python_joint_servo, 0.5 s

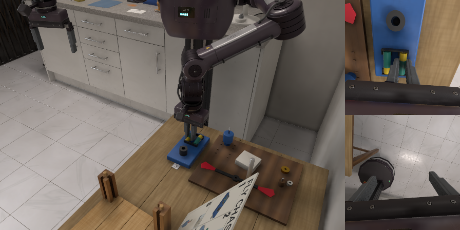R joints -7 131 6 106 -73 38 117, 414 -429 1125, 0 0 -100, 0 -100 0, 110. L joints 89 14 -115 90 -65 -1 -35, 447 31 835, -1 0 -100, -36 -93 0, 13. Torso joints 752. Base. Camera 1183 109 1480, -79 -15 -60, -18 98 -1
right.servo_j([-0.130, 2.291, 0.103, 1.849, -1.274, 0.661, 2.039])
right.gripper.move(0.110)
left.servo_j([1.554, 0.247, -1.999, 1.575, -1.136, -0.016, -0.610])
left.gripper.move(0.013)
torso.move(0.752)
base.move(0.000, 0.000, 0.000)

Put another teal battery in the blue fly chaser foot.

left.servo_j([1.557, 0.245, -2.000, 1.580, -1.140, -0.023, -0.604])
left.gripper.move(0.025)
